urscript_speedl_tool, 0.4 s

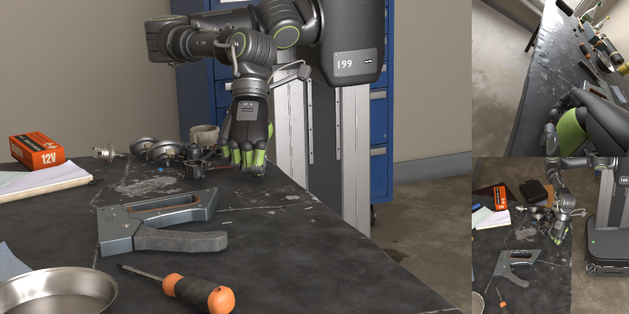R 17 420 1256, 3 99 15, -19 16 -97, 5, tips 18 35 97, 22 62 96, 7 50 68, -12 47 61, -26 44 55. Camera 429, -2 30 96, 100 5 0

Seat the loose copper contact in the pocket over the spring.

speedl(in_tool([0.001, 0.001, 0.008, 0.00, 0.05, 0.43]), a=5)
rq_move(246)
set_thumb([0.000, 0.000, 0.000])
set_index([0.000, 0.000, 0.000])
set_middle([0.000, 0.000, 0.000])
set_ring([0.000, 0.000, 0.000])
set_little([0.000, 0.000, 0.000])
